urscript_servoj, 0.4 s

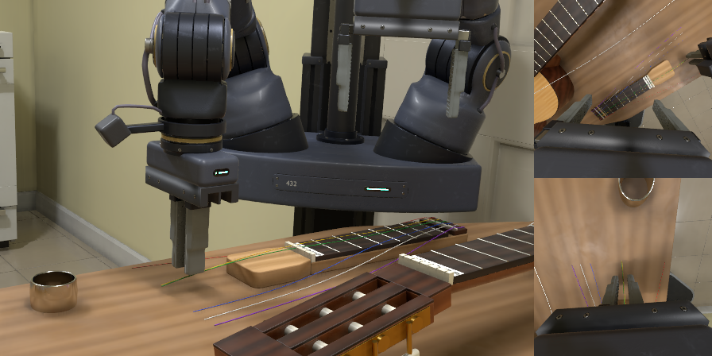R joints -14 58 -18 66 -6 58 55, 604 -169 793, 0 0 -100, -74 -67 0, 15. L joints -41 42 -27 75 -1 73 20, 513 47 962, 0 0 -100, 0 -100 0, 110. Torso joints 440. Camera 1362 -35 1060, -97 -7 -22, -8 100 5
servoj([-0.2368, 1.0119, -0.3106, 1.1604, -0.1051, 1.0177, 0.9574]) # right
rq_move(220) # right
servoj([-0.7195, 0.7313, -0.4739, 1.3135, -0.0214, 1.2736, 0.3419]) # left
rq_move(0) # left
set_torso([0.440])

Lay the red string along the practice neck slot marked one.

servoj([-0.2350, 0.9671, -0.3234, 1.2392, -0.1037, 0.9762, 0.9718]) # right
rq_move(236) # right
